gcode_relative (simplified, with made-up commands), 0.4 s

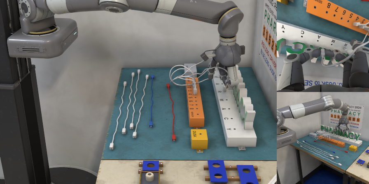R 793 -30 935, 4 9 -100, -38 92 7, 6, tips 0 -16 157, 30 95 176, 0 14 159, -30 95 176. Base. Camera 768 -1593 1660, -18 88 -44, 98 18 -3

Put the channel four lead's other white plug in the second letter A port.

G91 G1 X10.8 Y-9.9 Z-49.7 A-0.2 B0.1 C-0.7 S0.0
